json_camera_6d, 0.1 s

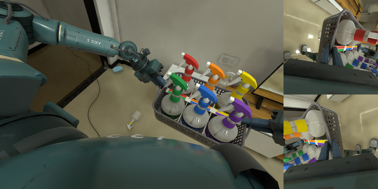R 366 99 461, -45 0 89, 62 72 31, 12. L 91 -38 565, 69 56 46, 62 -12 -78, 12. Base. Head 32 52. Camera 1373, 0 -62 -79
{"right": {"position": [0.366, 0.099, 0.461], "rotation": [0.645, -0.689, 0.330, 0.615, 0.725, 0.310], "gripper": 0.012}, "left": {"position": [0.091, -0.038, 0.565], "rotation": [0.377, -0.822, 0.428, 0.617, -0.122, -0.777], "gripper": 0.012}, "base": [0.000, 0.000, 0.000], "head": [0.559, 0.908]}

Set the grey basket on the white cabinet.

{"right": {"position": [0.366, 0.098, 0.461], "rotation": [0.645, -0.690, 0.330, 0.619, 0.724, 0.304], "gripper": 0.000}, "left": {"position": [0.092, -0.039, 0.565], "rotation": [0.378, -0.822, 0.427, 0.624, -0.115, -0.773], "gripper": 0.000}, "base": [0.043, 0.002, -0.001], "head": [0.557, 0.907]}
